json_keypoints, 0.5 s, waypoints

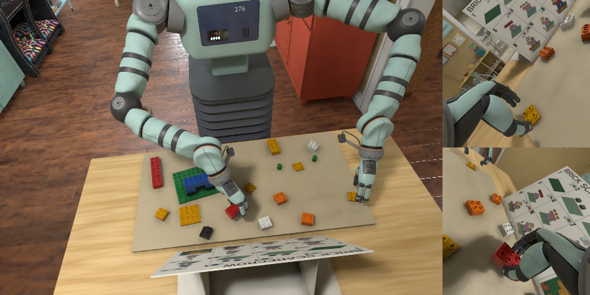R 531 -43 834, 0 0 -100, 84 55 0, 26, tips 13 18 105, 18 56 105, 4 57 105. L 519 325 829, 0 -1 -100, -97 24 0, 40, tips 13 -13 104, 18 -65 105, 4 -65 105. Base. Camera 965 -72 1594, -67 0 -75, 9 99 -8
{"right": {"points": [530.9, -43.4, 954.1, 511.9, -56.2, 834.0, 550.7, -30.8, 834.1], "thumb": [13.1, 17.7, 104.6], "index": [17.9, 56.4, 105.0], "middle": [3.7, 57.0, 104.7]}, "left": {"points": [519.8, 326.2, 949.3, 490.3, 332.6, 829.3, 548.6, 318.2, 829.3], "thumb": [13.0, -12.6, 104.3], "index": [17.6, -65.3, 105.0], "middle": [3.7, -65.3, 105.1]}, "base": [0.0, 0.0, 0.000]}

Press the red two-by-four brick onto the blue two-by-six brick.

{"right": {"points": [465.0, -114.9, 1008.9, 450.3, -119.7, 888.9, 479.4, -110.1, 888.9], "thumb": [15.1, 46.9, 94.5], "index": [17.2, 36.3, 97.9], "middle": [3.6, 45.9, 101.7]}, "left": {"points": [519.3, 325.4, 949.8, 489.6, 332.0, 829.9, 548.5, 317.4, 829.8], "thumb": [13.1, -12.3, 104.3], "index": [17.6, -65.1, 104.9], "middle": [3.8, -65.1, 105.0]}, "base": [0.1, 0.0, 0.000]}
